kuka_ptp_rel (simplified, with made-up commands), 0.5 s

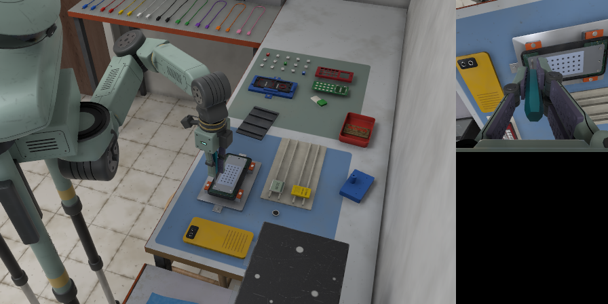R joints -74 97 67 139 67 99 153, 515 17 108, 0 0 -100, 66 75 0, 12. Torso joints 605. Base. Camera 399 -782 926, 14 71 -69, 98 -19 -1

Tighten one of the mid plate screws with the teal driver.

PTP_REL {A1 -3.44, A2 8.50, A3 2.85, A4 0.03, A5 -2.99, A6 -8.65, A7 -52.56}
GRIP(0.0)
